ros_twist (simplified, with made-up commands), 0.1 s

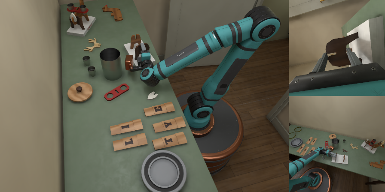R 360 -278 92, -11 -99 0, 0 0 -100, 60. Camera 628 664 894, -18 -60 -78, -96 29 0

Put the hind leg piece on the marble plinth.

twist: {linear: {x: 0.000, y: 0.000, z: 0.000}, angular: {x: 0.00, y: 0.00, z: 0.00}}
gripper: {position: 0.051}
